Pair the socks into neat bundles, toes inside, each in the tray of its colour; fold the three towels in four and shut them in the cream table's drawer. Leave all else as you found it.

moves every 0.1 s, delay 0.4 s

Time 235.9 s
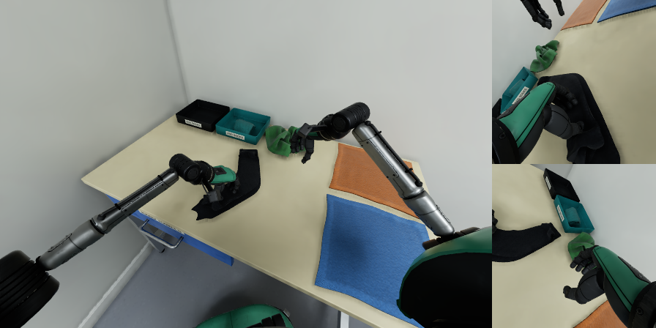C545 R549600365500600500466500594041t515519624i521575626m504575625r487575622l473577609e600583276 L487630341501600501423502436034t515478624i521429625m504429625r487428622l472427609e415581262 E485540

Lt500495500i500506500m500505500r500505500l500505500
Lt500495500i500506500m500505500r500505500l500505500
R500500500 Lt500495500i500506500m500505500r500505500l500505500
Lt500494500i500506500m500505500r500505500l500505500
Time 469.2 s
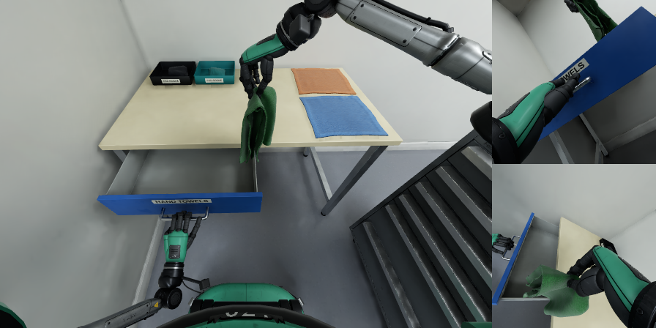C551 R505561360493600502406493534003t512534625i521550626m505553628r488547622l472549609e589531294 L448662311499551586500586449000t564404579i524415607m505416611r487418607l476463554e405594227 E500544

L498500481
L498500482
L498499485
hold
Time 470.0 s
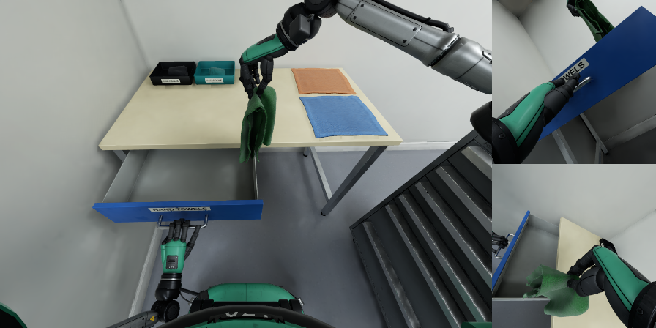C551 R505561360493600502406493534003t512534625i521550626m505553628r488547622l472549609e589531295 L448662304499552586500586448000t564404579i524415607m505416611r487418607l476463554e404593224 E500544

L498500485
L498500483
L498500483
L498500482
L497500482
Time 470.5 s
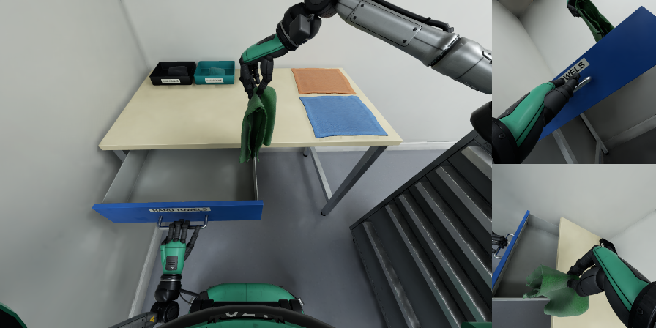C551 R505561360493600502406493534003t512534625i521550626m505553628r488547622l472549609e589531294 L448662304499551586500586449000t564404579i524415607m505416611r487418607l476463554e404593224 E500544

L497500482
L497500484
L498500486
hold
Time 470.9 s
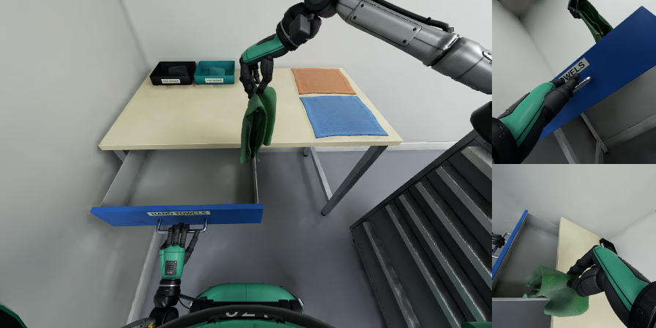C551 R505561360493600502406493534003t512534625i521550626m505553628r488547622l472549609e589531294 L448662300499552586500586448000t564404579i524415607m505416611r487418607l476463554e403592223 E500544

hold
hold
L498499488
L498499485
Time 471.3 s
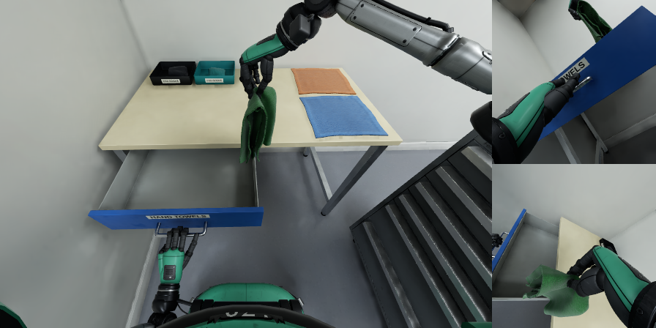C551 R505561360493600502406493534003t512534625i521550626m505553628r488547622l472549609e589531295 L448662298499551586500586449000t564404579i524415607m505416611r487418607l476463554e403592221 E500544

L498500483
L498500483
L497500483
L497500483
L498500483
L498500483
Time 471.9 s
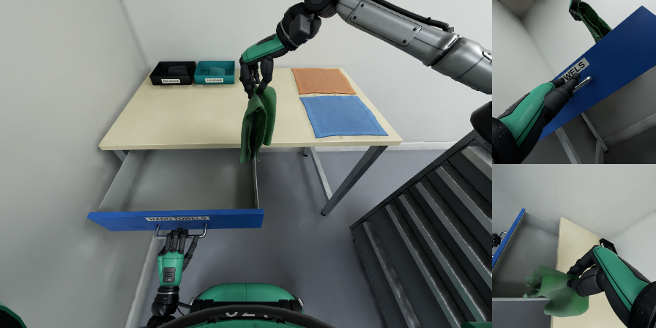C551 R505561360493600502406493534003t512534625i521550626m505553628r488547622l472549609e589531294 L448662296499552586500586448000t564404579i524415607m505416611r487418607l476463554e403592221 E500544

hold
hold
hold
hold
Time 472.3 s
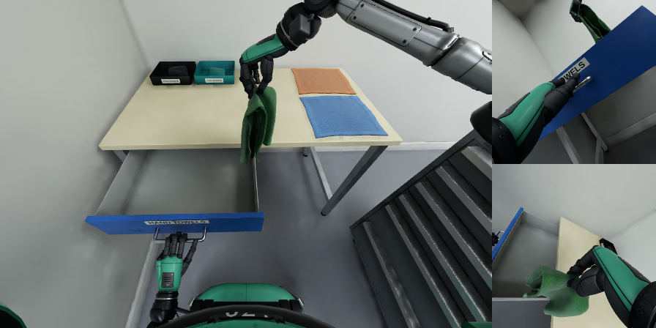C551 R505561360493600502406493534003t512534625i521550626m505553628r488548622l472549609e589531294 L448662293499551586500586448000t564404579i524415607m505416611r487418607l476463554e402592219 E500544

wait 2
L498499489
L498500486
L498500485
L498500485
L498499485
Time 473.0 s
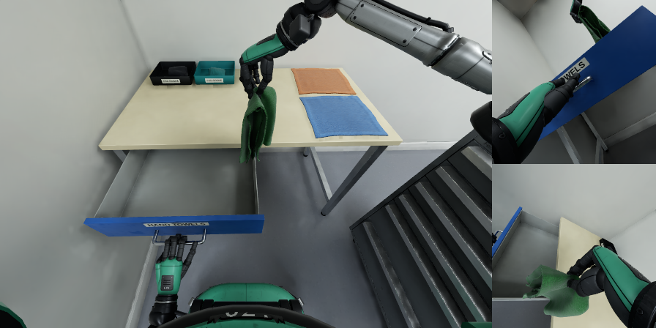C551 R505561360493600502406493534003t512534625i521550626m505553628r488548622l472549609e589531295 L448662292499551586500586449000t564404579i524415607m505416611r487418607l476463554e402591219 E500544

L498500485
L498500485
L498500485
hold
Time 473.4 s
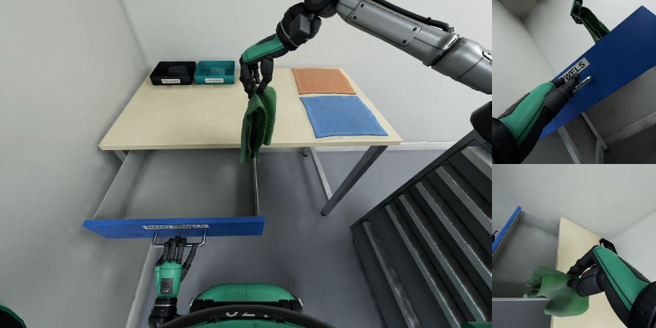C551 R505561360493600502406493534003t512534625i521550626m505553628r488548622l472549609e589531295 L448662290499551586500586448000t564404579i524415607m505416611r487418607l476463554e402591218 E500544

hold
hold
L497500488
L497500486
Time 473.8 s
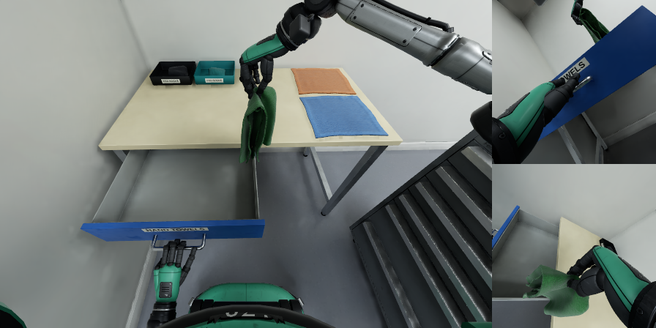C551 R505561360493600502406493534003t512534625i521550626m505553628r488548622l472549609e589531294 L448662287499552586500586448000t564404579i524415607m505416611r487418607l476463554e402591217 E500544

L497500485
L498499485
L498499485
L498500485
L498500485
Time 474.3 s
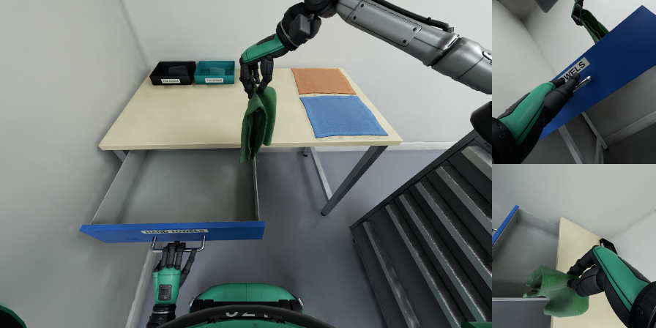C551 R505561360493600502406493534003t512534625i521550626m505553628r488548622l472549609e589531294 L448662286499552586500586448000t564404579i524414607m505416611r488418607l476463554e402591217 E500544

L498500485
hold
hold
hold
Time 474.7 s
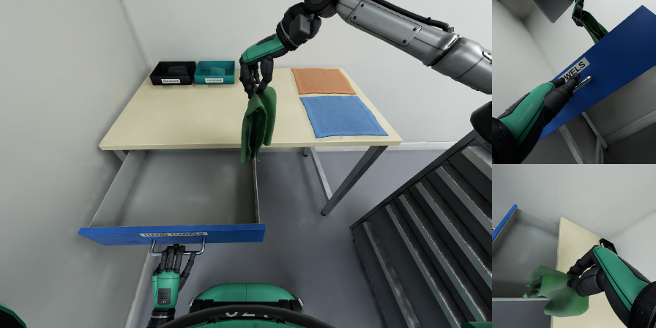C551 R505561360493600502406493534003t512534625i521550626m505553628r488548622l472549609e589531294 L448662284499552586500586448000t564404579i524414607m505416611r488418607l476463554e402591216 E500544

L497499489
L497499487
L498500485
L498500485
L498500485
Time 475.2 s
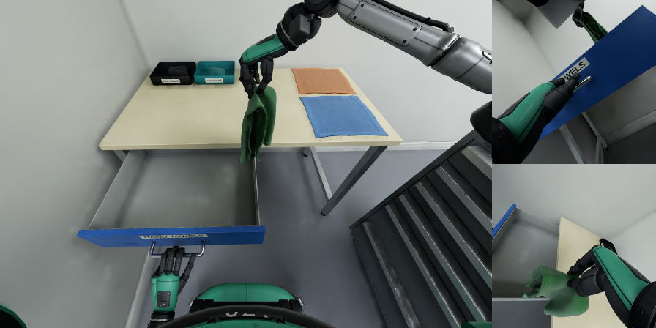C551 R505561360493600502406493534003t512534625i521550626m505553628r488548622l472549609e589531295 L448662283499552586500586448000t564404579i524415607m505416611r487418607l476463554e402590216 E500544

L498500485
L498500485
L497500485
hold
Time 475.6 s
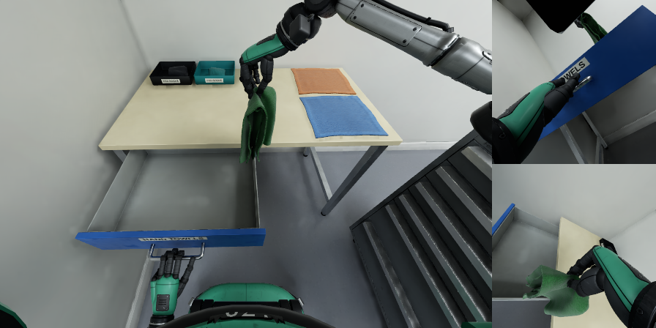C551 R505561360493600502406493534003t512534625i521550626m505553628r488548622l472549609e589531295 L448662281499552586500586448000t564404579i524415607m505416611r488418607l476463554e402590215 E500544

hold
L498499489
hold
hold
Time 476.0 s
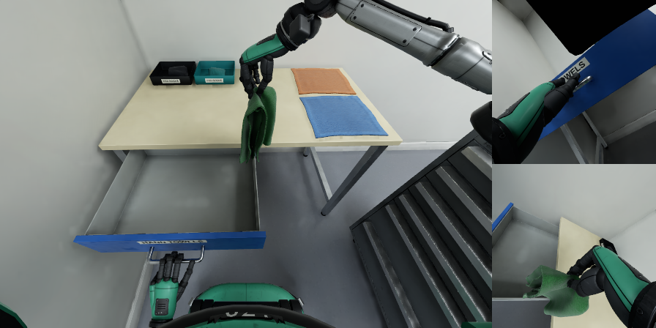C551 R505561360493600502406493534003t512534625i521550626m505553628r488548622l472549609e589531294 L448662279499552586500586448000t564404579i524414607m505416611r488418608l476463554e402590214 E500544

hold
L497500492
L497499495
L498499499
L498498502
L498496501
L498493500i500502499
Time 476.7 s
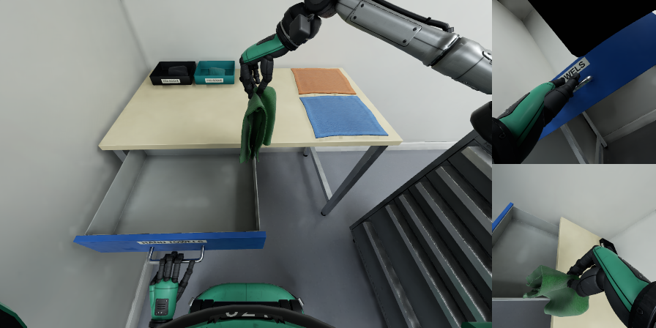C551 R505561360493600502406493534003t512534625i521550626m505553628r488548622l472549609e589531295 L448662279499552586500586448000t564404579i524414607m505416611r488418607l476463554e402590214 E500544

L499489499i500500499
L500486499e491493503
L500484498
L499484499i500501500
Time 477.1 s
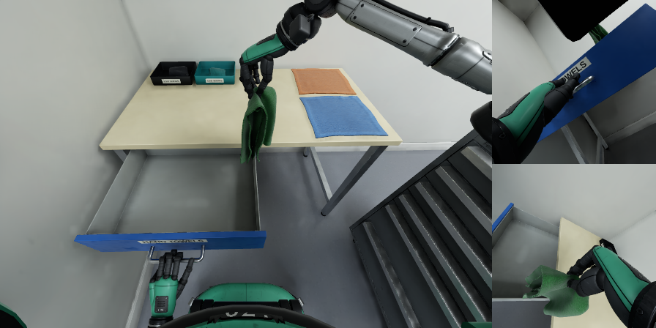C551 R505560360493600502406493534003t512534625i521550626m505553628r488548622l472549609e589531295 L448661280499551586500586449000t564404579i523419606m505416611r487421606l476463554e402590215 E500544

L499487500
L499490501
hold
hold
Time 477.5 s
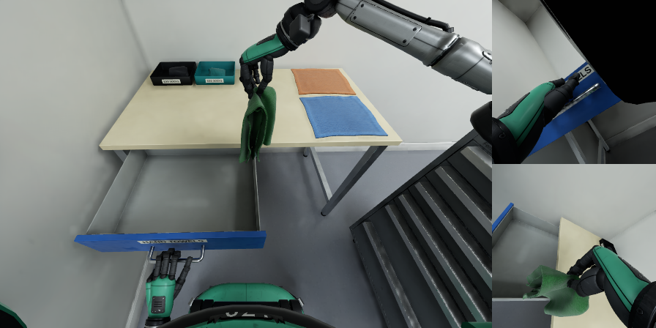C551 R505560360493600502406493534003t512534625i521550626m505553628r488548622l472549609e589531295 L447656280499550586500586450000t564404579i523419605m505416611r487422606l476463554e399587216 E500544

hold
hold
hold
hold
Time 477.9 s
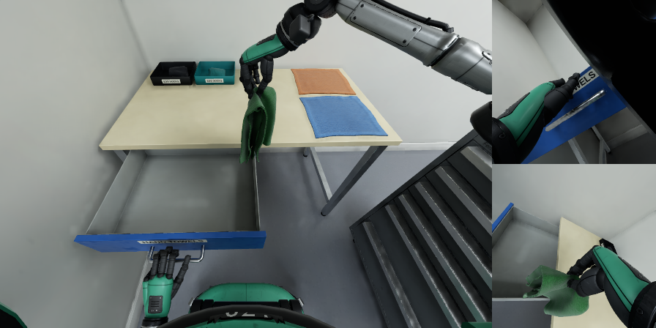C551 R505560360493600502406493534003t512534625i521550626m505553628r488548622l472549609e589531295 L447652280499550586500586450000t564404579i523420605m505416611r487422606l476463554e396585216 E500544

hold
hold
hold
L500492499501500500500
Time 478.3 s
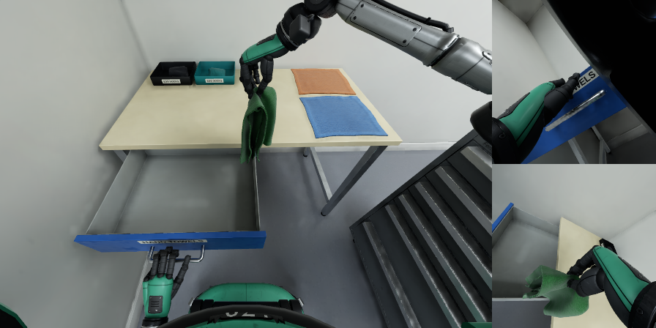C551 R505560360493600502406493534003t512534625i521550626m505553628r488548622l472549609e589531295 L447652280499550587500587450000t564404579i523420605m505416611r487422606l476463554e396585216 E500544

L500484499
L499474499502500500500
L499468500502500500500
L500462500503500500500
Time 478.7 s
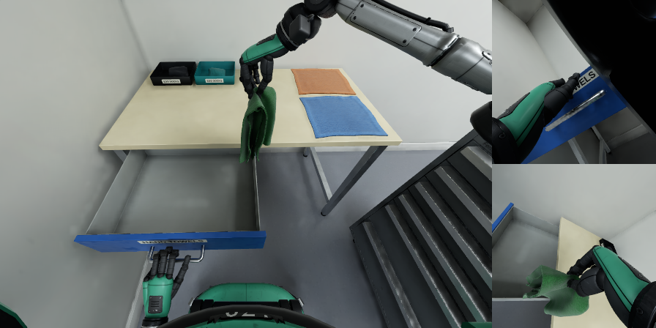C551 R505560360493600502406493534003t512534625i521550626m505553628r488548622l472549609e589531295 L447652280499550587500587450000t564404579i523420605m505416611r487422606l476463554e396585216 E500544

L500460500503500500500
L499461500504500500500
L498464501
L498468507
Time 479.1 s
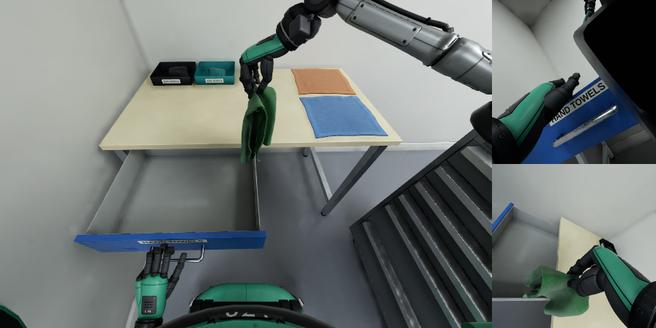C551 R505560360493600502406493534003t512534625i521550626m505553628r488548622l472549609e589531295 L447641280499548588500588452000t564404579i523420605m505416611r487422606l476463554e392581216 E500544

L498471516
L497475529500500500500
L497479538498500500500
L496484542496500500500
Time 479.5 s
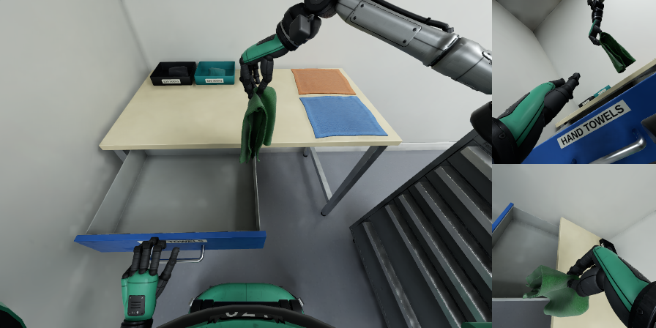C551 R505560360493600502406493534003t512534625i521550626m505553628r488548622l472549609e589531295 L447626281499545589500589455000t564404579i523420605m505416611r487422606l476463554e385573216 E500544

L494489541494500500500
L493492541492500500500
L492493541490500500500
L491494542490500500500
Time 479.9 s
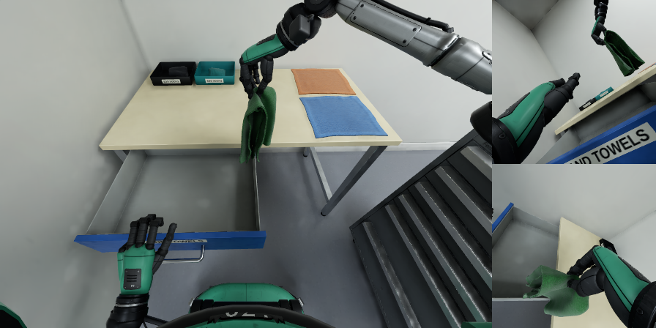C551 R505560360493600502406493534003t512534625i521550626m505553628r488548622l472549609e589531295 L446617293499547588500588453000t564404579i523420605m505416611r487422606l476463554e381567221 E500544

L489495542490500500500
L488496542490500500500
L487496542489500500500
L487495541490499500500
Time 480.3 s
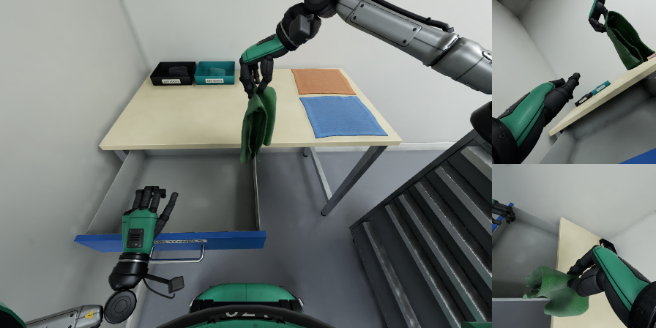C551 R505560360493600502406493534003t512534625i521550626m505553628r488548622l472549609e589531295 L443614309499557582500582443000t564404579i523420605m505416611r487422606l476463554e379562226 E500544

L487494540489499500500
L486493539487500501500
L485491539485502501500
L484488538484502501500
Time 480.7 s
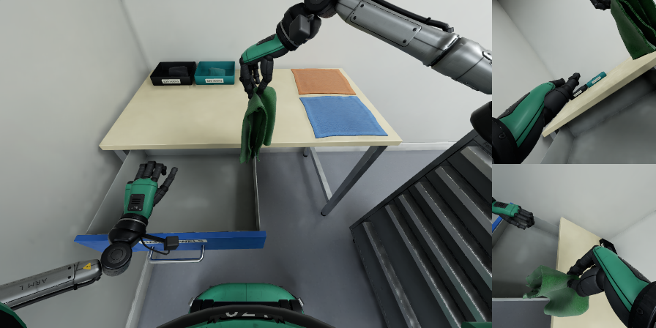C551 R505560360493600502406493534003t512534625i521550626m505553628r488548622l472549609e589531295 L439613326500568573500573432000t564404579i523420605m505416611r487422606l476463554e377559231 E500544

L483485537483502501500
L483482536483502500500
L482480536483502500500
L482479535482502500500
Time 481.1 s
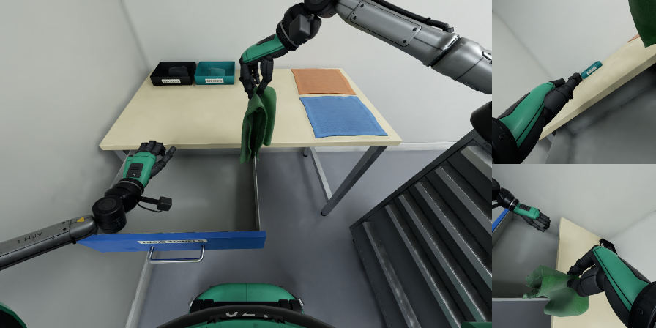C551 R505560360493600502406493534003t512534625i521550626m505553628r488548622l472549609e589531295 L433611341500580560499560420000t564404579i523420605m505416611r487422606l476463554e377556236 E500544

L482477534482502501500
L483478530484503501500
L485481525486503500500
L488485518490502500500
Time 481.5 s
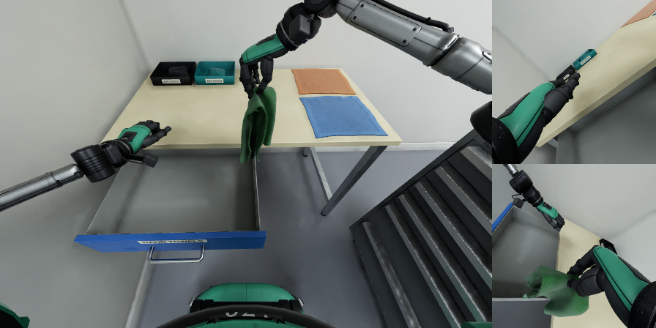C551 R505560360493600502406493534003t512534625i521550626m505553628r488548622l472549609e589531295 L426604355500592539496539408000t564404579i523420605m505416611r487422606l476463554e377554244 E500544

L492489512493501500500
L496494506
L499497502498500500500
hold
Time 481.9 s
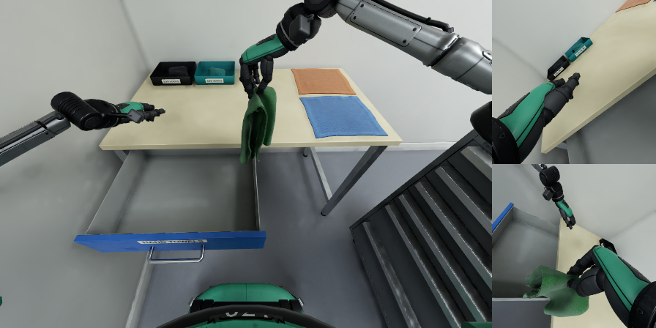C551 R505560360493600502406493534003t512534625i521550626m505553628r488548622l472549609e589531295 L419597366501598519493519402000t564404579i523420605m505416611r487422606l476463554e380553255 E500544

hold
hold
Lt502502502i500499502
Lt511520513i499494511m500497503r500499502l500501501
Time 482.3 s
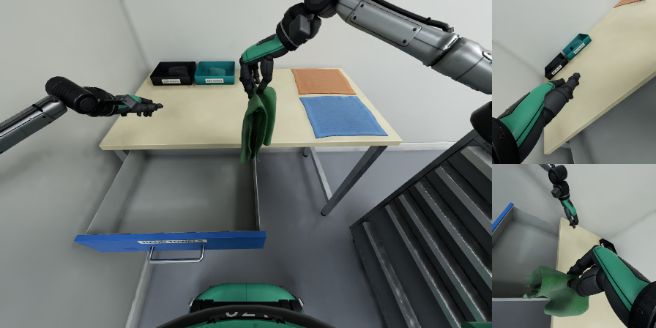C551 R505560360493600502406493534003t512534625i521550626m505553628r488548622l472549609e589531295 L418594368501599514492514401000t564404579i523420605m505416611r487422606l476463554e382554259 E500544

Lt507551533i498485519m500492508r500492508l500504515
Lt481579542i498481517m500487511r500482514l499494541
Lt444587531i498485508m500482510r500479513l495459552
Lt445562515i499494502r501483507l497433534
Lt464534500i500496499l500445510
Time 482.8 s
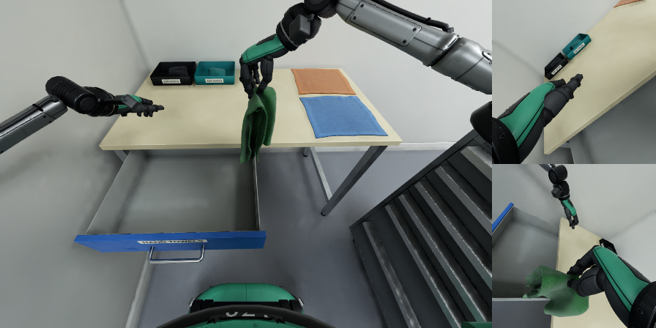C551 R505560360493600502406493534003t512534625i521550626m505553628r488548622l472549609e589531295 L418594368501599514492514401000t571414587i523415612m505414613r487421607l477464555e382554260 E500544

Lt488513497r500494500l500471495
Lt495505498r500497500l500488495
R498500498500501500500 Ll500493497
R496500494500503500500 Ll500496498
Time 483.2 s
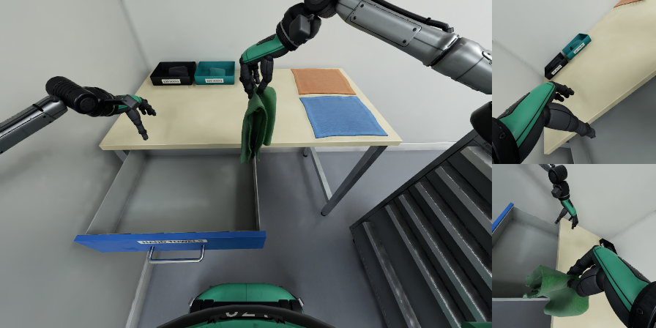C551 R505560360493600502406493534003t512534625i521550626m505553628r488548622l472549609e589531295 L418594368501599514492514401093t523504626i521396625m504395625r487397621l473416610e382554259 E500544

R492501488500507500500 Ll500498499
R489502483500510500500
R486503479500513500500
R483503476500515499500
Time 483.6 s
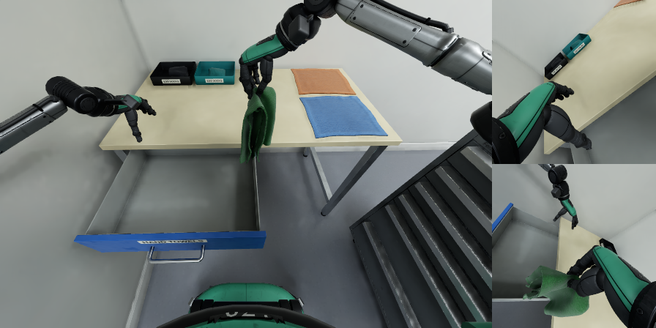C551 R504561360493600502406493534003t511534625i521550626m505553628r488548622l472549609e589531295 L418594368501599514492514401096t516512623i521396625m504394625r488393621l472397603e382554259 E500544

R483504474500517499500
R484505474500517500500
R486506475500517500500e500489499
R488506477500517500500t510543477e498489500
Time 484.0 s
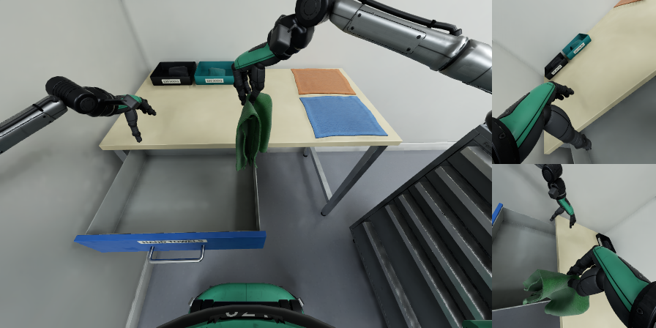C551 R500562353493600503412492548001t511535624i521550626m505553628r487548622l472549609e592530293 L418594368501599514492514401096t515512623i521396625m504394625r488393621l472396602e382554259 E500544

R490506478500517500500e496490501
R491505478500517500500
R492506477499517500500
R492506478500517500500
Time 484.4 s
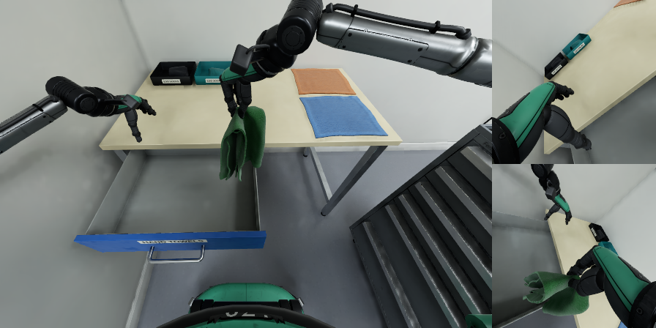C551 R494564343495600505426493567001t510536624i521550625m505553628r487549623l472549609e593526293 L418594368501599514492514401096t515512623i521396625m504394625r488393621l472396602e382554259 E500544

R493507479500517499500 L500500500
R493507480500517499500
R494507480500517500500
R494508481500517500500
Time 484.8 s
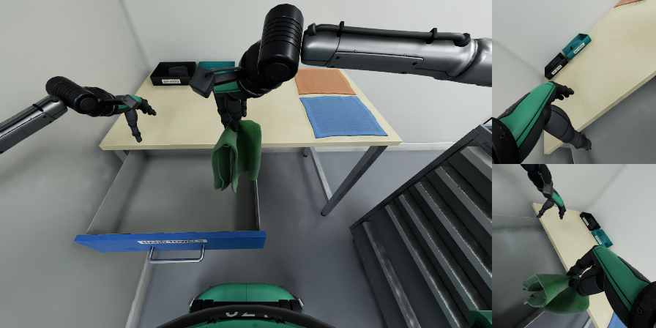C551 R490567334496600506443493582000t509536624i521549625m505553628r487549623l472549609e591523293 L418594368501599514492514401096t515512623i521396625m504394625r488393621l472396602e382554260 E500544

R495509482500517500500e479497508
R496510484500517500500e477496507 Le499498500
R497511486500517500500
R497511488500516500500
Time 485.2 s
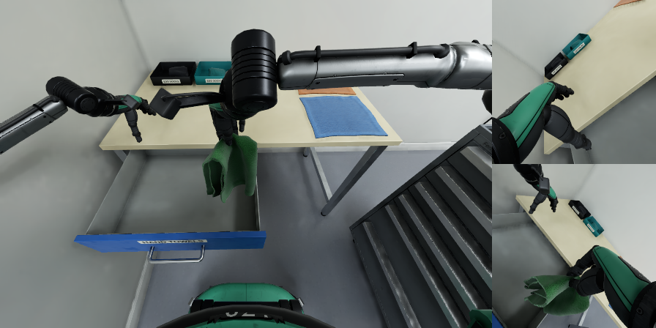C551 R488570326497600507464492593000t509536624i521549625m505554628r487550623l472549609e585522296 L418595368501599514492514401096t515512623i521396625m504394625r488393621l472396602e382554260 E500544

R497516489499512499500
R497518491499507499500
R498522492498503499500
R499527492498502500500
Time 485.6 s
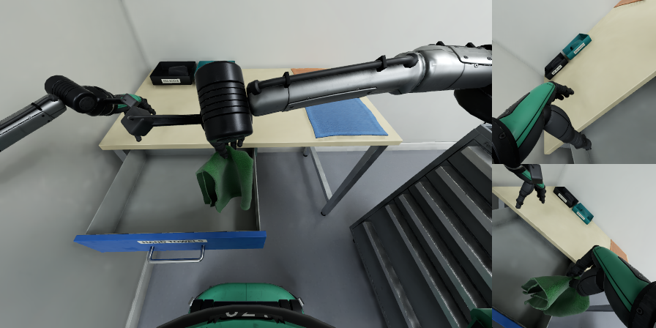C551 R486574320498600507486493599000t508536624i521549625m505554628r487550623l472549609e577521299 L418594368501599514492514401096t515512623i521396625m504394625r488393621l472396602e382553259 E500544

R499531493499502500500e494513503
R499534493499502500500e494513503
R499534495e493514502
R500532496499502500500e495516502
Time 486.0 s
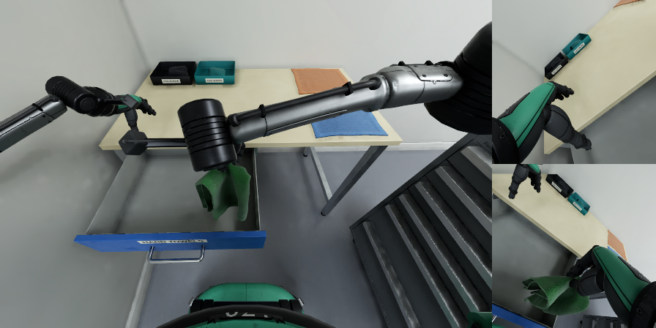C551 R485582316500600506496494600000t508536624i521548625m505554628r487550623l472549609e571524301 L418594368501599514492514401096t515512623i521396625m504394625r488393621l472396602e382553259 E500544

R500527498e495514501
R500521498e496511501
R500512499
hold
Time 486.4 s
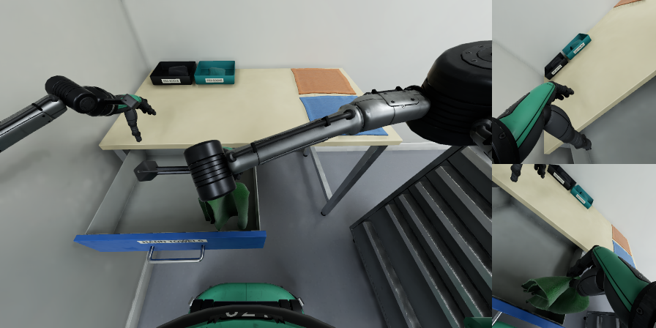C551 R485596314500600504498496600000t508536624i521548625m505554628r487550623l472549609e569530302 L418594368501599514492514401096t515512623i521396625m504394625r488393621l472396602e382553260 E500544

hold
hold
hold
R500500500
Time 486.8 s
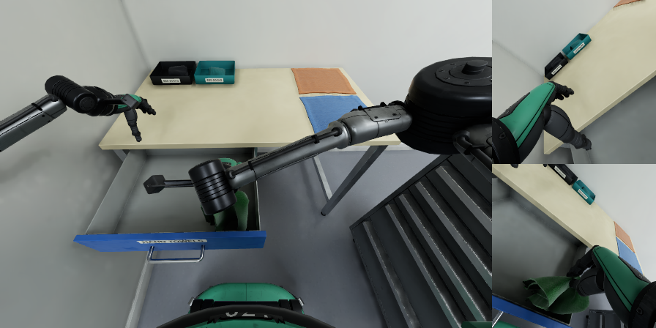C551 R485603313500600504499496600000t508536624i521548625m505554628r487550623l472549609e567534302 L418594368501599514492514401096t515512623i521396625m504394625r488393621l472396602e382553259 E500544

hold
hold
hold
hold
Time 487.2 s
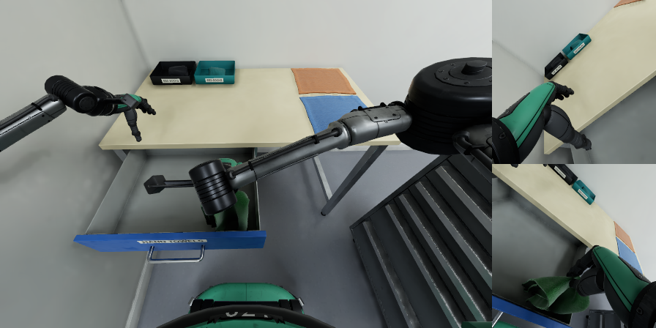C551 R485603313500600504499496600000t508536624i521548625m505554628r487550623l472549609e567534302 L418594368501599514492514401096t515512623i521396625m504394625r488393621l472396602e382553259 E500544

R500502499499501500500
R500505498
R500509497498500500500
R500512498497500500500r502491496
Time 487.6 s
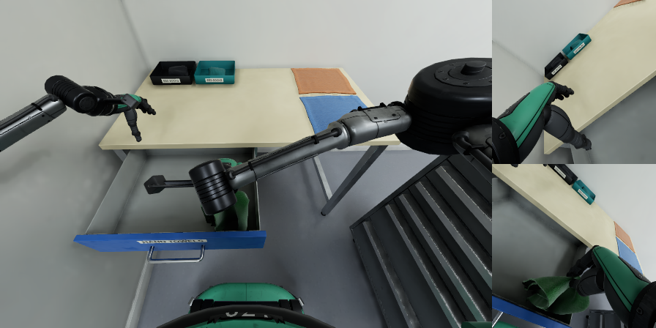C551 R485603313500600504499496600000t508536624i521548625m505554628r487550623l472549609e567534302 L418594368501599514492514401096t515512623i521396625m504394625r488393621l472396602e382553259 E500544

R501513502496500500500
R501513505496500500500
R501513510497500500500
R500513514497500500500
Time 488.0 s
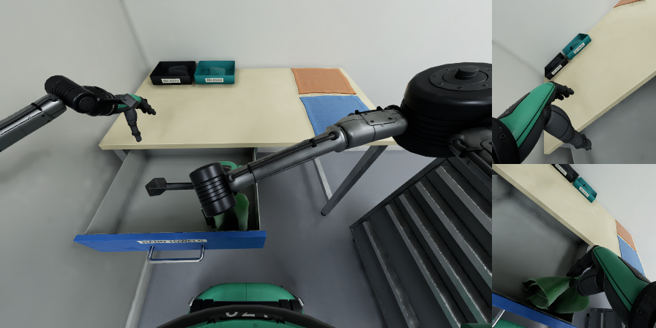C551 R485606313500600502499498600000t508536624i521548625m505554628r487550623l472549609e567535302 L418594368501599514492514401096t515512623i521396625m504394625r488393621l472396602e382553259 E500544

R500512516497500500500e500503499
R500512515e499502500
R500512514498500500500
R500513514
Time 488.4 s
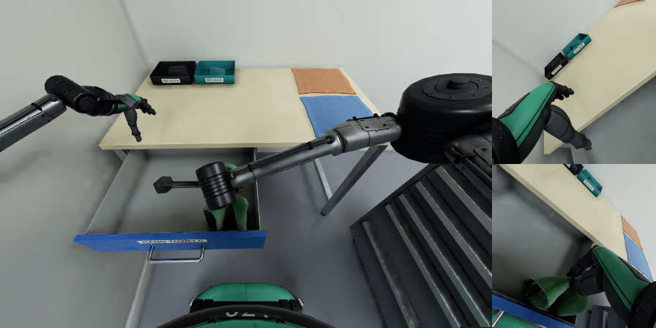C551 R485611315500600497499503600000t508536624i521548625m505553628r487549623l472549609e567538302 L418594368501599514492514401096t515512623i521396625m504394625r488393621l472396602e382553259 E500544

R500512514
R500512514499500500500
R500512514
R500512514498501500500
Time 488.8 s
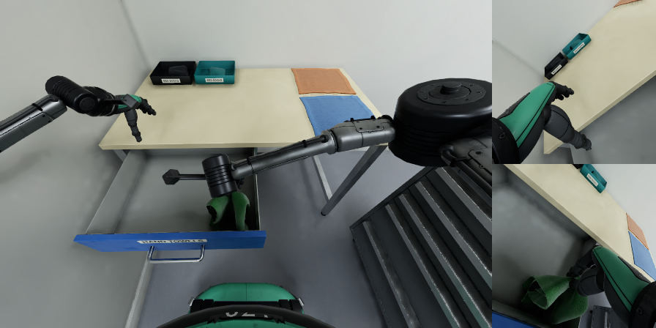C551 R485616321500600493499507600000t508536624i521548625m505553628r487548623l472549609e567540302 L418594368501599514492514401096t515512623i521396625m504394625r488393621l472396602e382553260 E500544

R501512513
R501512513499500501500
R500512513499500501500
R500512514499500500500e495503500
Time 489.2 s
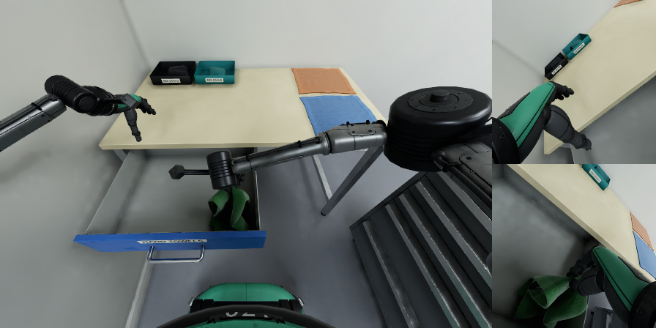C551 R485621327500600492499508600000t508536624i521548625m505553628r487548623l472549609e566543302 L418594368501599514492514401096t515512623i521396625m504394625r488393621l472396602e382553259 E500544

R500512514
R500512514
R500512513
R500512513
